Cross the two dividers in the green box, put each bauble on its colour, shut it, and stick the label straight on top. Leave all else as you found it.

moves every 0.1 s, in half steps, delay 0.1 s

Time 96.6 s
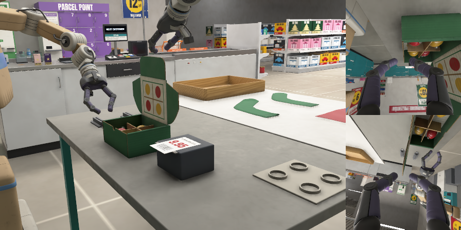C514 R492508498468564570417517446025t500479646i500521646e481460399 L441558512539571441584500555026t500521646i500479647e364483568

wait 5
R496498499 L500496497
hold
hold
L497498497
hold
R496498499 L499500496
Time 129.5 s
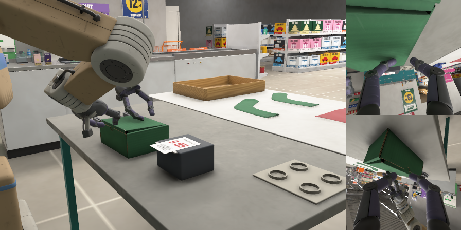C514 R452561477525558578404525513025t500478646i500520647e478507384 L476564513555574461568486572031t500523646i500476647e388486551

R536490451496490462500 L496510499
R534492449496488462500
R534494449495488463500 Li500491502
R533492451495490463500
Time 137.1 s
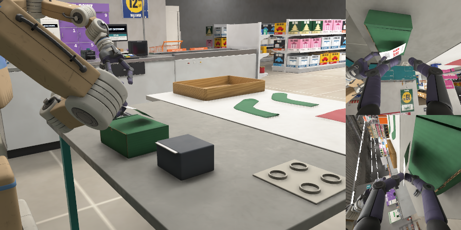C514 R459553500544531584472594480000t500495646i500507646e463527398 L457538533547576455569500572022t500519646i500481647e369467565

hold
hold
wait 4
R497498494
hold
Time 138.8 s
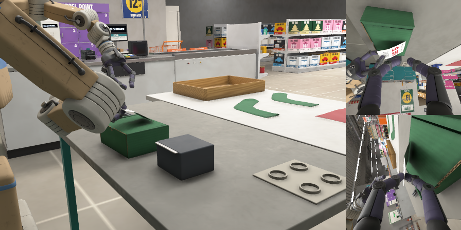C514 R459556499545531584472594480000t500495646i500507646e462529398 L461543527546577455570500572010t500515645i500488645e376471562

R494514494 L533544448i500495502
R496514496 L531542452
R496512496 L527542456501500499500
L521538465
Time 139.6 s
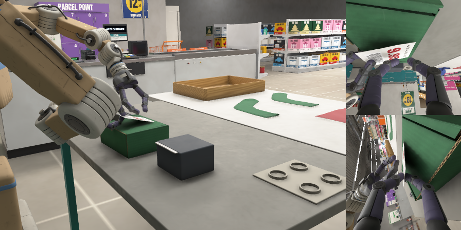C514 R458561498545531584472594480000t500495646i500507646e460531397 L472561512547577456570499572017t500517646i500483647e389484550

L500520494
L499514499
L497512500
L497508500
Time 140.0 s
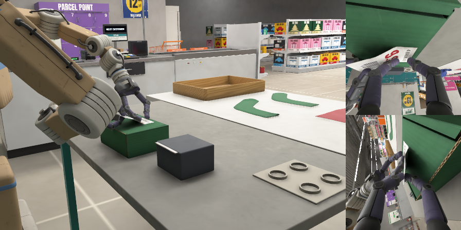C514 R458561498545531584472594480000t500495646i500507646e460531397 L474565511547577456570498572016t500516646i500483647e389486549

L496508499500500500500
Lt500502501
hold
hold
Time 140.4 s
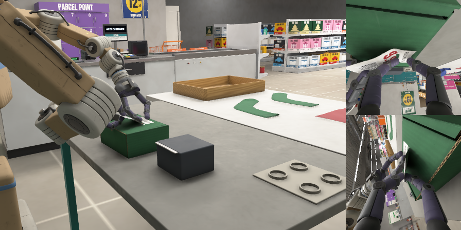C514 R458561498545531584472594480000t500495646i500507646e460531397 L474565511548576456570498572016t500516646i500483647e389487549

Lt500503501
hold
R497498500
Lt500503501
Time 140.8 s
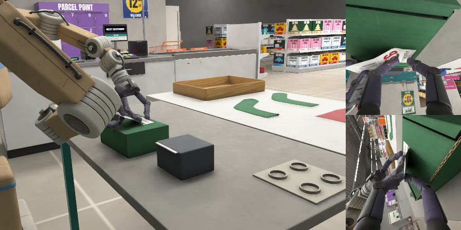C514 R458561498545531584472594480000t500495646i500507646e460531397 L474565511548576456570498572016t500516645i500483647e389487549

hold
Lt500504502
L496506499
Rt500508496i500490496
Rt500503499i500496499
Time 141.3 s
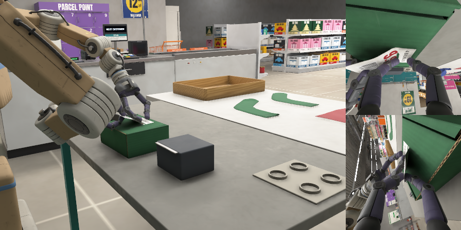C514 R458561498545531584472594480000t500495646i500507646e460531397 L474565511548576456570498572016t500516646i500483647e389487549

Rt500499500i500501500 Lt500505502
Rt500497500i500503500
R500498500t500495500i500505500
Rt500490500i500509500
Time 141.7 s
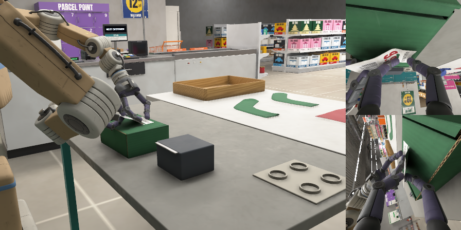C514 R458561499545531584472594480001t500492646i500509646e460531397 L474565511548576456570498572016t500516646i500484647e389487549

Rt500492500i500510501
Ri500509501 Lt500506502
Ri500509501
hold
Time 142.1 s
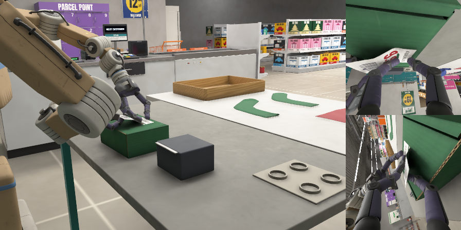C514 R458560499545531584472594480013t500485646i500514646e460531397 L474565511548576456570498572017t500517646i500484646e389487549

Ri500509501
Ri500508502
Ri500508502
R496502496i500508502
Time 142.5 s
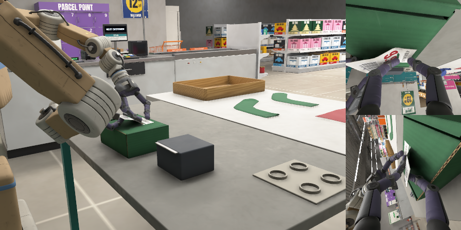C514 R458560499545531584472594480015t500484646i500516646e461531397 L474565511548576456570498572017t500517646i500484646e389487549

R489502491i500508502
R479500484i500508502
R470498479
R469496477
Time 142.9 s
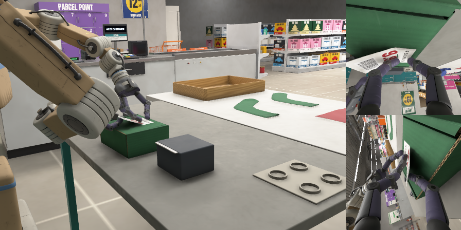C514 R456560497545532584472594480018t500484646i500519647e459532397 L474565511548576456570498572017t500517646i500484646e389487549

R470496473500500500500i500504501 Li500499501
R475492469i500499500
R480492469i500493499e485518479
R487492473i500492499e485516476 Le506498494
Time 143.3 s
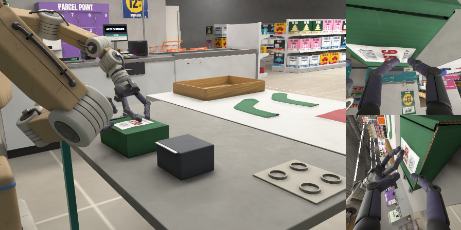C514 R450559492544532584472594480021t500484646i500522648e455536394 L473565511548576456570498572017t500517646i500484647e389487549

R494492483 Lt500504502
hold
hold
Li500498500
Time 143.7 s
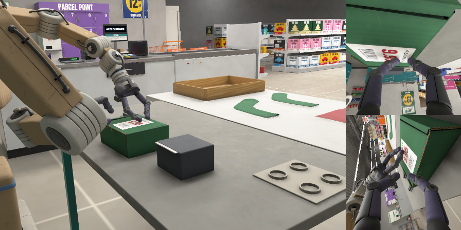C514 R450558489545532584472594480014t500484646i500515647e454537392 L473565511548576456570498572017t500517646i500484647e389486549

hold
hold
hold
Lt500504501
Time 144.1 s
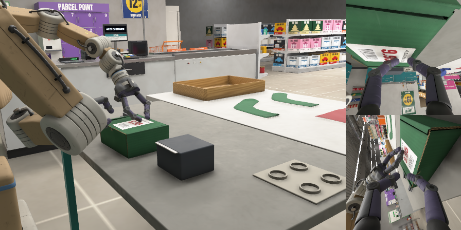C514 R450558489545532584472594480014t500484646i500515647e454537392 L474565511548576456570498572018t500517646i500483646e389486549

R499498499t500497500i500503500 L496506499
R501496493499502504500t500485500i500515500 L494496500
R506494489499502510500t500478500i500522500e506498483 L490486501i500499501
R513490479497504520500e511494466 L475478489i500500501
R520484469496506530500t500490500 L456476467t500499500i500501500
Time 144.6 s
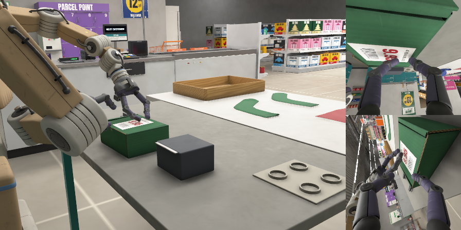C514 R451558487544536582464591479052t500465646i500533647e455537388 L472563510547576456570498572022t500521647i500482647e388484551

R521480462494508534500 L444488454t500497499
R524480462494508534500 L445502453
R524482468496506533500 L463510469t500498499
R520482475496506530500 L483514486
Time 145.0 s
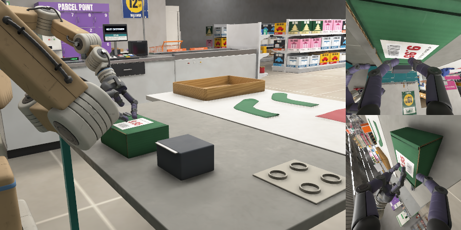C514 R457555480538549579443579478059t500462646i500537647e465527380 L462563502547576456570498572018t500518646i500483647e384483555

R516482476496506527500 L496514496
R516484476496506527500 L499510499
R517490475494504525500 L497506500
R523492472493504527500 L497504500
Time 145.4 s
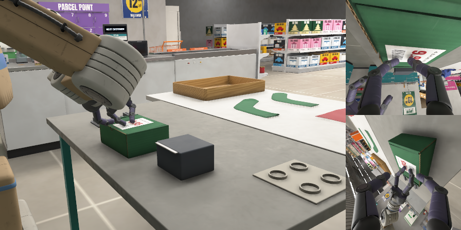C514 R461551476532556576429567480059t500462646i500538647e478507374 L462566502547576456570498572017t500517646i500483647e384485555

R530490473491506531500
R537486475490508535500
R541482476490508538500 L496494499
R541478476490508538500 L497484497
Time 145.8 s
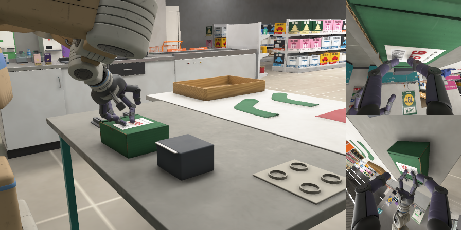C514 R468549471522566572414548481059t500462646i500538647e482490372 L462565502547576456570498572017t500517646i500483647e384485555

R540476478490508538500 L506476489
R537476480491508537500 L511478480
R540476480493508535500 L514492475
R538476482493508535500 L513504479
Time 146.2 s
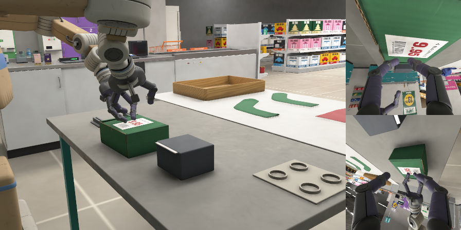C514 R477544466507574567404523485059t500462646i500538647e482482366 L464562498547576456570498572018t500517646i500483647e386483553

R534478483494508534500 L506512486
R530480485496508530500 L501516496
R518484490497504520500 L497514500
R509488494497502511500 L496510501
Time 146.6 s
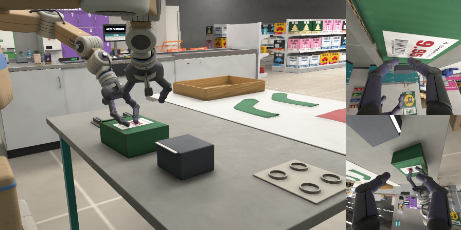C514 R483541463495576564401502489059t500462646i500538647e481480363 L465565497547576456570498572018t500517646i500483647e388486551

R503494497
R500496500 L496502501
R499498501500500500500 L496494501
L500484503
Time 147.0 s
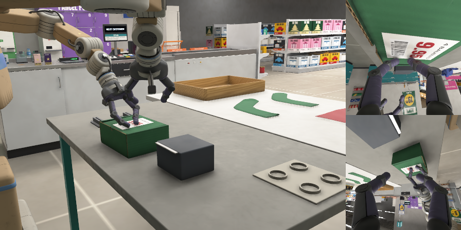C514 R484541462493577564401500490059t500462646i500538647e481479364 L465565497547576456570498572017t500517646i500483647e388486551

L514476511
R494496500 L527476521
L535488527
L532502527
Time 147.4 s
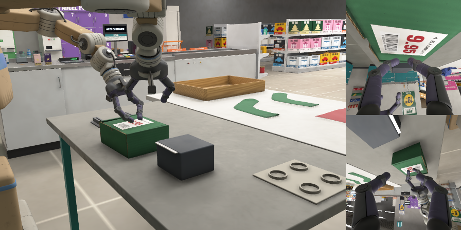C514 R484541462493577564401500490059t500462646i500538647e481479364 L471562500547576456570498572018t500517646i500483647e389484549

L518512516
L504514507
L497514500
L497510500
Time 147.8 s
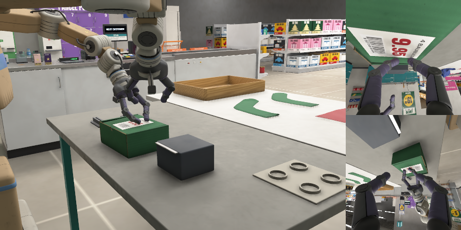C514 R484541462493577564401500490059t500462646i500538647e481479364 L474565502547576456570498572017t500517646i500483647e391487547

hold
L494502500e506496494
L494494500
L492484503
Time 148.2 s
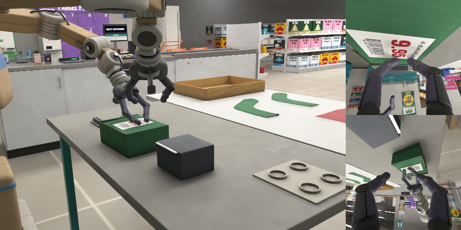C514 R484541462493577564401500490059t500462646i500538647e481479364 L473565502547576456570498572017t500517646i500483647e391486547

L482476521
L469478539
L462490549
L464504546
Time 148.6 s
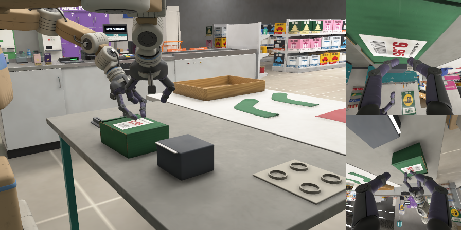C514 R484540462493577564401500490059t500462646i500538647e481479364 L469562509547576456570498572018t500517646i500483647e386483553

L477512528
L490518510
L497514500
L496510499
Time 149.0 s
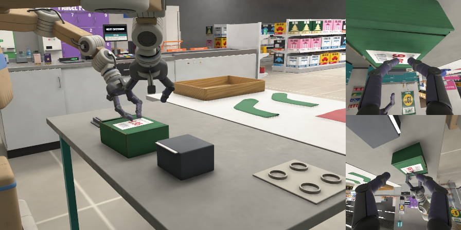C514 R484541462493577564401500490059t500462646i500538647e481479363 L466565513547576456570498572017t500517646i500483647e384485555

L496506499
L496502499
L496494499
L492484497
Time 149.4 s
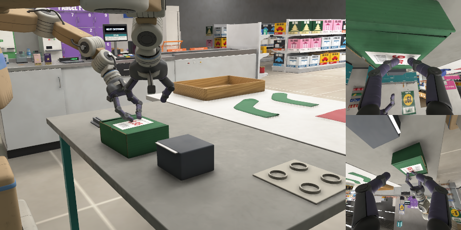C514 R484541462493577564401500490059t500462646i500538647e481479364 L466565513547576456570498572017t500517646i500483647e384485555

L479476487
L463480477
L458492472
L463504474
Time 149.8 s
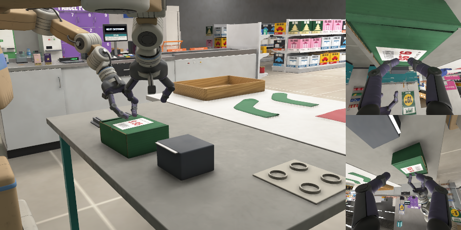C514 R484540462493577564401500490059t500462646i500538647e481479363 L461562509547576456570498572018t500517646i500483647e380482558

L476514484
L490516496
L496514499
L499510499
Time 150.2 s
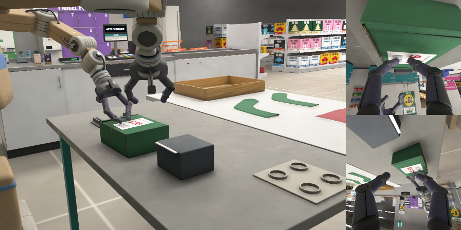C514 R484541462493577564401500490059t500462646i500538647e481479364 L458566507547576456570498572017t500517646i500483647e380485559

L497506500
hold
hold
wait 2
R499498501
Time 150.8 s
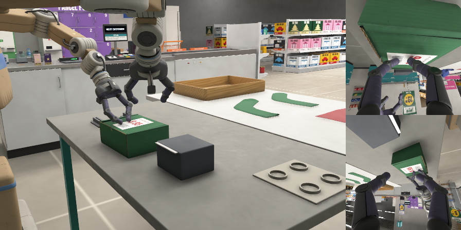C514 R484541462493577564401500490059t500462646i500538647e481479364 L458566507548576456570498572017t500517646i500483647e380485559

Lt500501501
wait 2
L496490499t500509501i500492500
L494476500t500521501i500481500
L494454503t500520500i500483500e499464504
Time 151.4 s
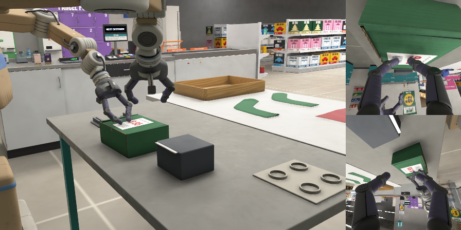C514 R484541463493577564401500490059t500462646i500538647e481479364 L458565507547576456570498572025t500521646i500480647e379484559

L487444510500498500500t500509500i500490500e489460511
L470444530500490500500t500500499e465464527
L449450551499482501500e439468541
L437454562499476501500
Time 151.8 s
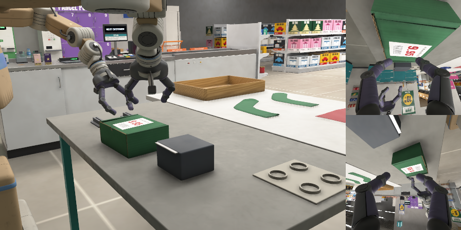C514 R484541462493577564401500490059t500462646i500538647e481479364 L454555511549576459566498575051t500535646i500467647e372476564

L433458566499476501500
L436460566499476501500
R497498500 L436462566499478501500
L440464559499480501500
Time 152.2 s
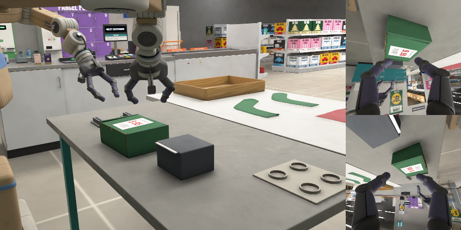C514 R484541463493577564401500490059t500462646i500538647e481479364 L441546525556576467552499585050t500534646i500467647e353471572

L449468551499482501500
L463478537499486501500
L479486521501492501500
L490492510
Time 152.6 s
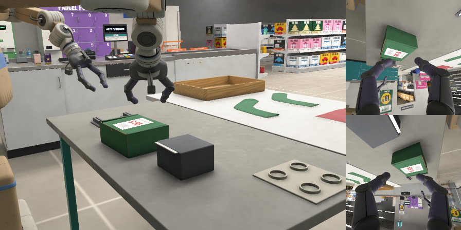C514 R484541463493577564401500490059t500462646i500538647e481479364 L432541534559576473542500591050t500534646i500467647e342470574

hold
L499498499500500500500
hold
hold
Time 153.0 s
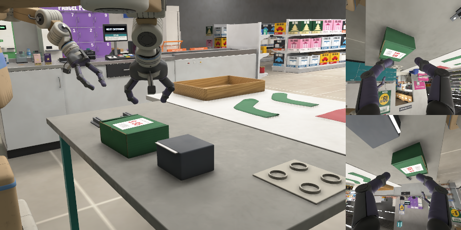C514 R484541463493577564401500490059t500462646i500538647e481479364 L431540535559577474541500591050t500534646i500467647e342469574

hold
hold
hold
hold
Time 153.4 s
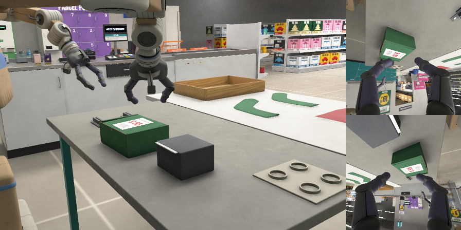C514 R484541463493577564401500490059t500462646i500538647e481479364 L431540535559577474541500591050t500534646i500467647e342469574

hold
